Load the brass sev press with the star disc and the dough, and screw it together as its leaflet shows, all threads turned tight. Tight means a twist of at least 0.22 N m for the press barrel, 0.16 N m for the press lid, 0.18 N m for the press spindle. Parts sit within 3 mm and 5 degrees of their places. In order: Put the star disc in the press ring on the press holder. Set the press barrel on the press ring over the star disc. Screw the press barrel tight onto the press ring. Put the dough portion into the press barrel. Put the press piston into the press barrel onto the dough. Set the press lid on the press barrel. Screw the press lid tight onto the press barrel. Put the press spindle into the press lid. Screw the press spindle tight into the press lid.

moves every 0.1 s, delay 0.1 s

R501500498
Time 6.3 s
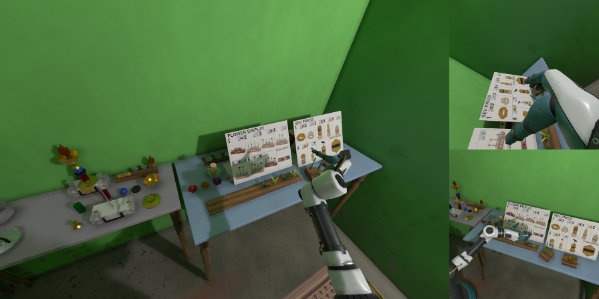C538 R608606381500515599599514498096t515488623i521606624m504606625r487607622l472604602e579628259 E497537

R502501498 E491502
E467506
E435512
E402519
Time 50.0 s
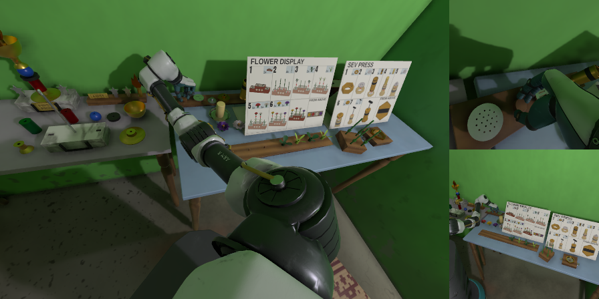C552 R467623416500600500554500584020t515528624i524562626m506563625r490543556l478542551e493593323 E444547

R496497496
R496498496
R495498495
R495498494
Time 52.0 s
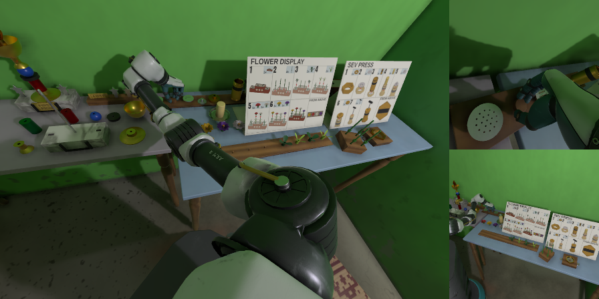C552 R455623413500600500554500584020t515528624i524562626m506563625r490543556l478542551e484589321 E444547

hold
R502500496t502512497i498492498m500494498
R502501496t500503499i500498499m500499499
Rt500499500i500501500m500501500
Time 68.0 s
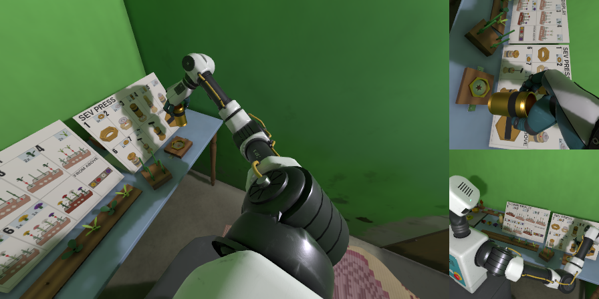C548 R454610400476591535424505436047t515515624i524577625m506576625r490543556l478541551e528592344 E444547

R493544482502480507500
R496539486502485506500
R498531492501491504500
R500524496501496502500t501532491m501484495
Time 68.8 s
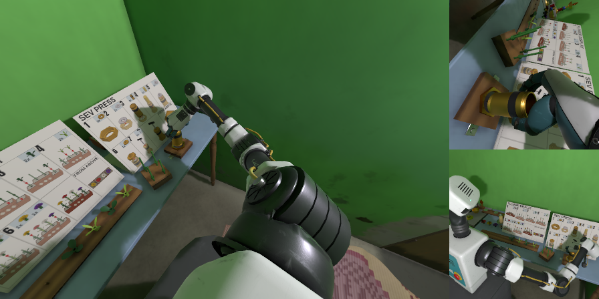C548 R449632393459586528444500417047t514515624i524577625m507576625r490543556l478541551e528600338 E444547

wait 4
R503500501t503533492m499485496
R504501503
hold
hold
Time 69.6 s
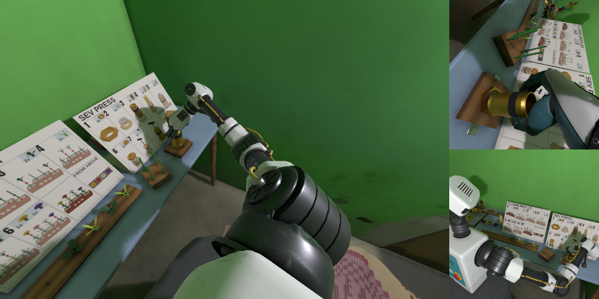C548 R450633393459587528444500417047t514515624i524577625m507576625r490543556l478541551e528600339 E444547

hold
R500499498498499499500
R499499497497500498500
R498500497498500498500
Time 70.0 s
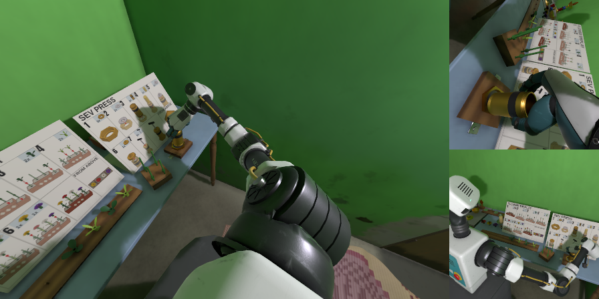C548 R450633393459587527444500417047t514515624i524577625m507576625r490543556l478541551e527600339 E444547

R500501498499500498500
hold
hold
hold
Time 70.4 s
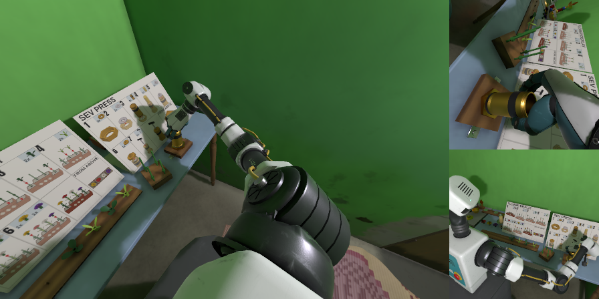C548 R449633393462589526444500417047t514515624i524577625m507576625r490543556l478541551e525600339 E444547

R502501500
R502502500
R502503499t504533491i497482496m500484495
R502505499
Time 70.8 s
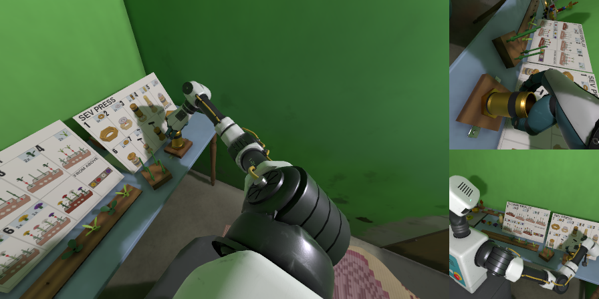C548 R449633393461589526444500417047t514515624i524577625m507576625r490543556l478541551e525600339 E444547

R502506500
R502506500
R501505500
R501506500
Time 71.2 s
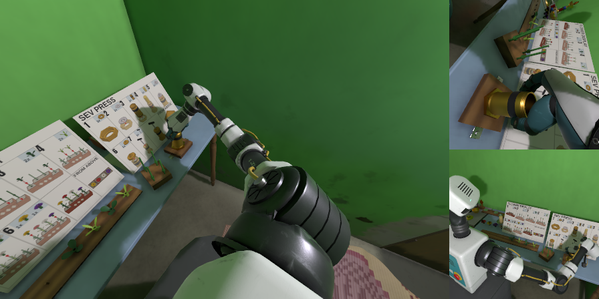C548 R449635393461589526444500417047t516515624i524577625m507576625r490543556l478541551e525601338 E444547

R502500500
hold
hold
hold
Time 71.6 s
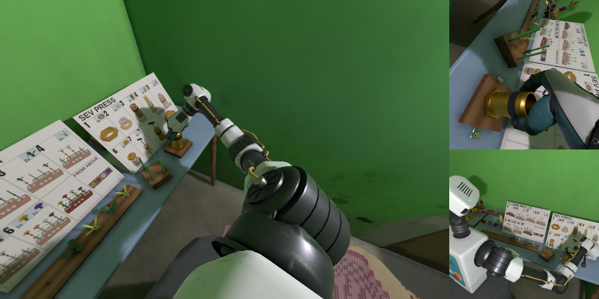C548 R449636393462589526444500417047t516515624i523577625m507576625r490543556l478541551e524601338 E444547

hold
R502500500
hold
R502500500499506500500
R501500499499514500500
R501501498500526500500
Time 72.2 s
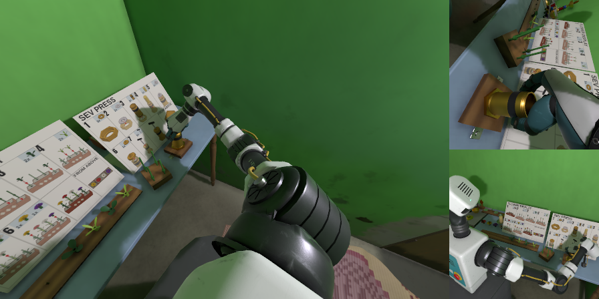C548 R449636393462589526442500418047t516515624i523577625m507576625r490543556l478541551e525601338 E444547

R500501498500538500500
R499501498500545500500
R498501498500547501500
R497501499500545501500
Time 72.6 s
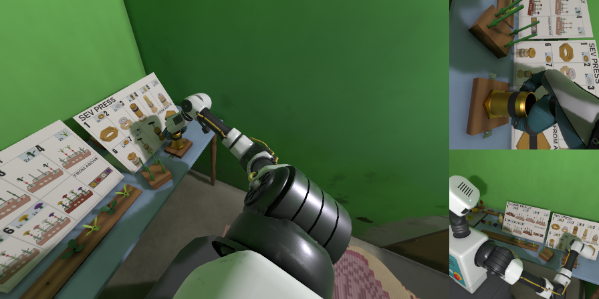C548 R449636393476589538416500446047t515515624i523577625m507576625r490543556l478541551e535607332 E444547

R497501499500545501500
R497501500501545500500
R497501501501546499500
R497501502500547499500
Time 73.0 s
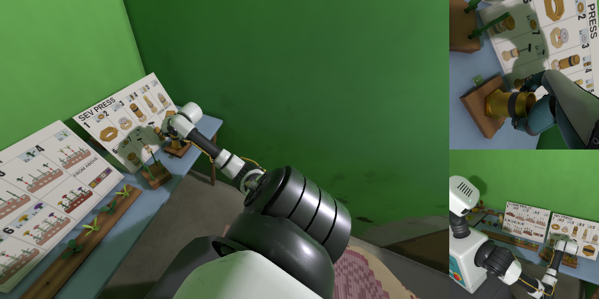C548 R448636393506589545401499515047t514515624i523577625m507576625r490543556l478541551e527619320 E444547

R497501502500549499500
R498501503500552499500
R498501503500554499500
R499501504500554499500
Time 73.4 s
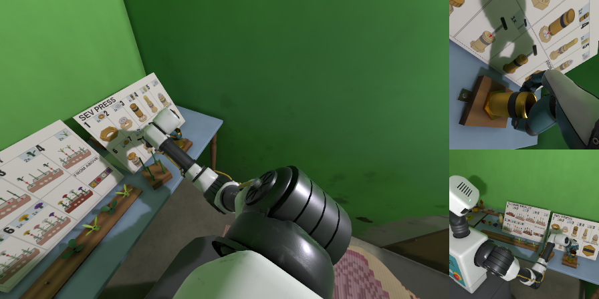C548 R448636394533589530432500573047t515514624i523576625m507576625r490543556l478541551e504622311 E444547

R499501504500551499500
R500501503500545499500
R501501503500538499500i498484497m499486496
R501501503500534499500
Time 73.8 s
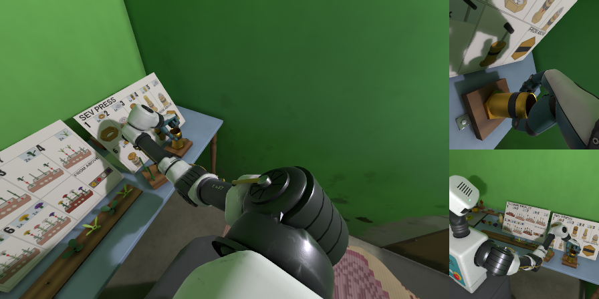C548 R448636394545589501496501600047t514514624i523576625m507575625r490543556l478541551e484610314 E444547

R501500501500526499500
R502500500
hold
hold
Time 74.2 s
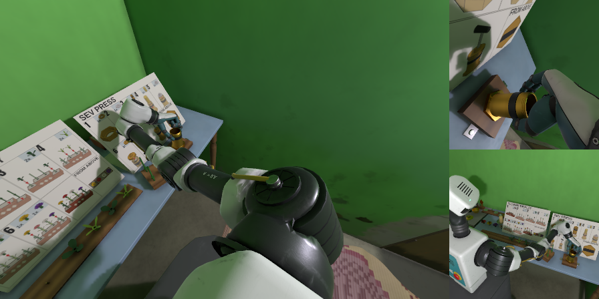C548 R448636394544589486530500595047t513514624i523576625m506576625r490543556l478541551e476598319 E444547

R502499499500500500500
hold
Rt507534492
hold
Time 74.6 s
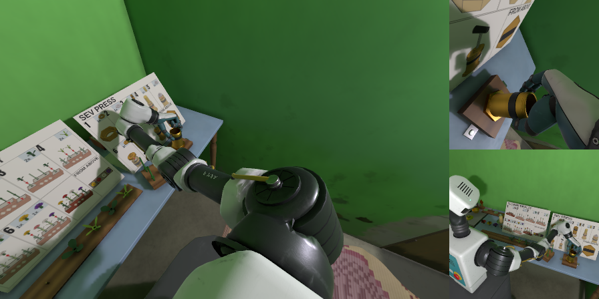C548 R448636394543589486531500595047t513514624i523576625m506576625r490543556l478541551e476598319 E444547

R502499500500500500500
hold
R502500500
hold
R502501499t505531493i499485497m500487496
Rt502514498i499493499m500494499
R502501499499500499500t500499500i500501500m500501500
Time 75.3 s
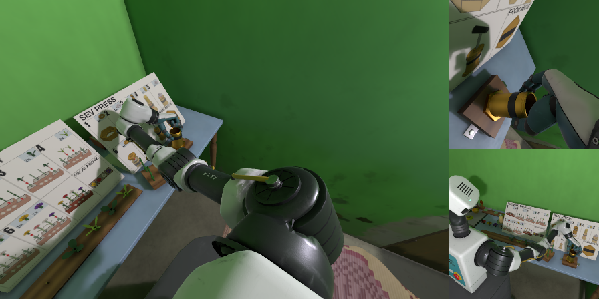C548 R448636394543589486531500595047t514514624i523576625m507576625r490543556l478541551e476598319 E444547

R501502499t500498500i499503500m500503500
R501501499t501496500i500505500m500505500
R502501499499500500500t501493500i500510500m500510500r500499502l500499502
Rt501494500i500507500m500507500r500500504l500498505
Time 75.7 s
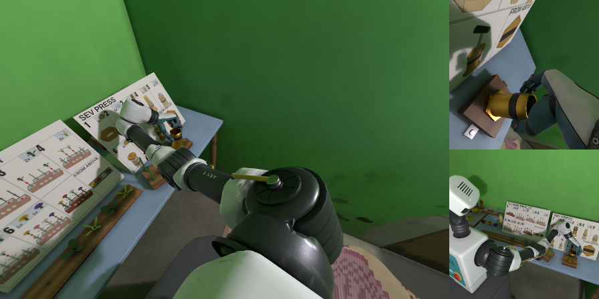C548 R448636394544589486531500595054t514511624i523579625m506579625r490543556l478541551e476598319 E444547

Rt501498500i500503500r500499505l500499504
Rt500501500r500499503l501498503
Rt500502500r500497504l501499504
Rr500498504
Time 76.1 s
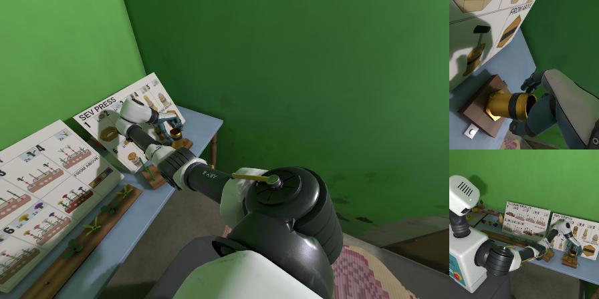C548 R448636394544589485531501595065t515506624i523586625m506586625r490542561l478540555e476597319 E444547

R502500499497493503500t500501500l500501503
R502500499493483506500r500500502l500500501
R503500499489473510500l500500501
R504500499487466512500
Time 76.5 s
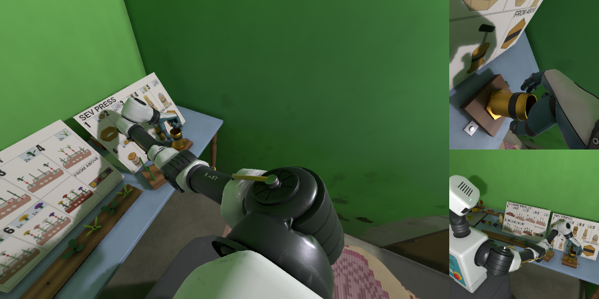C548 R448636394542590486520506598063t515507624i523585625m506586625r490540565l479539559e479601318 E444547

R503500500487461514500
R503501500487456514500
R503500500487453515500
R503500499488452515500
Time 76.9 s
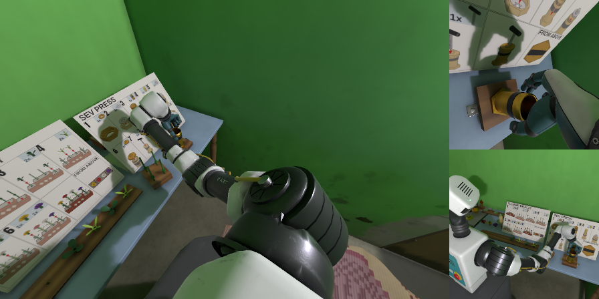C548 R448636394533594489465522591063t515507624i523585625m506586625r490540566l479539560e493610321 E444547

R503500499490451515500
R504501499491449514500
R504500500492449514500
R503500500494450513500
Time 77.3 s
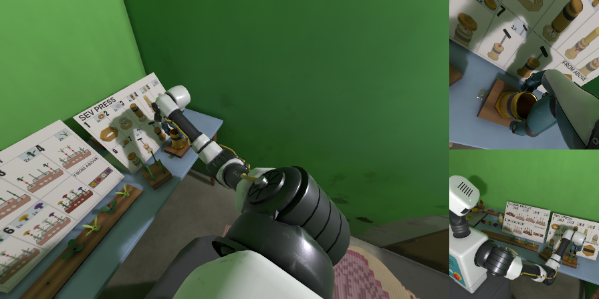C548 R448636393522597494417522551063t515507624i523585625m506586625r490540566l479539560e510609330 E444547

R503500500496453512500
R503501499498455511500
R503501500499461510500
R503501499500467508500
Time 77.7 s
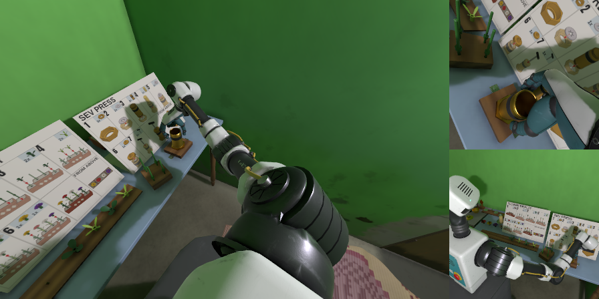C548 R448636393507600498403507477063t515507624i523585625m506586625r490540566l479539560e511600337 E444547

R502500499500477505500
R502501499500488502500
R502501500
hold
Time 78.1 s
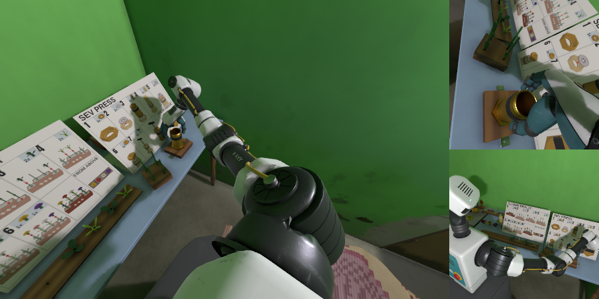C548 R448635393500600499416500446063t515507624i523585625m506586625r490540566l479539560e505593340 E444547

hold
Rt500506500i501495500m500495500
hold
R502501500500501500500i500495500m500495500
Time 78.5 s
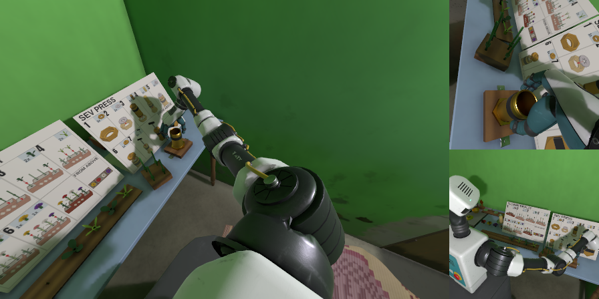C548 R448636393500600499416500446058t515510624i524583625m506583625r490540566l479539560e505593340 E444547

Rt500505500i500495500m500495500
R502501500500502501500t500499500i500495500m500495500
R501501500500505501500t500499500i500495500m500495500
R502501500500511500500t500503500i500499500m500499500
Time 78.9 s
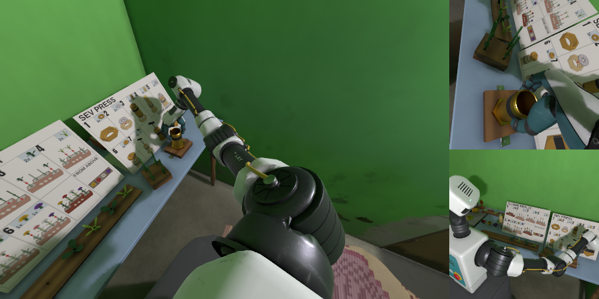C548 R448636393500600499415500447051t515512624i524578625m506578625r490540566l479539560e506593340 E444547

R502502500500520500500t501512499i499497499m500497499r500501499l500501498
R503502501500533500500t502520498i499494499m500494498r500500497l501500497
R502502501500544500500t502520497i499491499m500492498l501501497
R501501500500550500500t502520497i499489499m499490498r500500497l501501497
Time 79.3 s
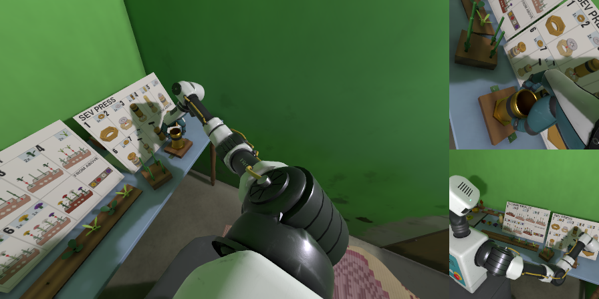C548 R449636393500600500402500480048t515515624i524577625m507577625r490540564l479539557e515600338 E444547

R501501500500552500500r500500497
R501502500500554500500l500500498
R501502500500556500500m500491498r500500497l500500498
R502502501500558500500
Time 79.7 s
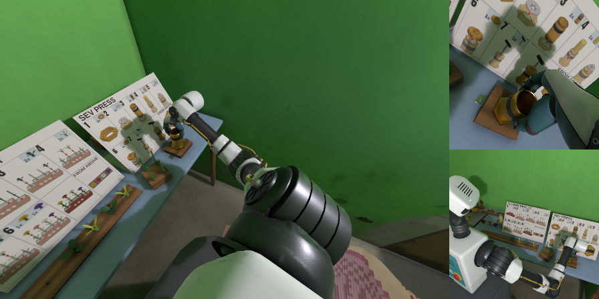C548 R448636393500600499414501550047t515514624i524576626m506576625r491540560l479540554e525611330 E444547

R502502501500559500500r500501497l500501498
R502502501500560499500
R502502500500561499500
R502502500500563499500r499501499l500501499
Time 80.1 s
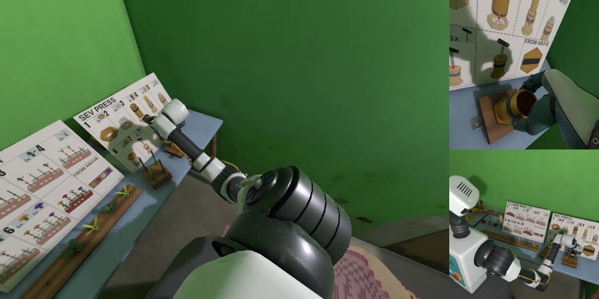C548 R449636394499600499478500597047t515514624i524576626m506576625r491541557l479541552e512619319 E444547

R502502500499563498500
R501502500499562498500
R501502499499557498500r500501499l500500499
R502502499499553499500
